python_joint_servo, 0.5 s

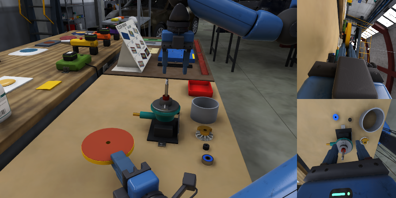R joints -13 14 96 0 -110 -97, 506 -119 200, 1 0 -100, -94 -35 -1, 56. L joints 29 9 39 107 -72 -45, 523 230 95, 80 -59 0, 0 0 100, 10. Torso joints 845. Base. Camera 336 523 416, 34 -83 -44, -92 -39 1
right.servo_j([-0.225, 0.247, 1.684, -0.001, -1.922, -1.701])
right.gripper.move(0.056)
left.servo_j([0.508, 0.153, 0.679, 1.870, -1.261, -0.786])
left.gripper.move(0.010)
torso.move(0.845)
base.move(0.000, 0.000, 0.000)

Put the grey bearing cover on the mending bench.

right.servo_j([-0.351, 0.296, 1.506, 0.006, -1.799, -1.588])
left.servo_j([0.507, 0.150, 0.683, 1.872, -1.262, -0.786])
left.gripper.move(0.000)
